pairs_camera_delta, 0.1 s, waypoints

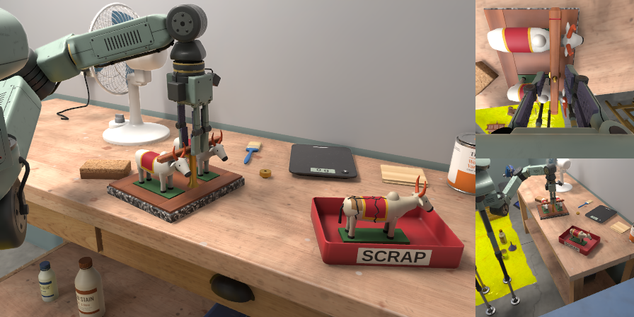R -99 -34 884, -1 93 37, 78 24 -58, 36. Base. Camera 417, 2 -93 -36

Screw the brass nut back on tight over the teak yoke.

position x=+0 y=+0 z=+0 grip=+3 | base forward=+0 left=+0 turn_left=+0.0
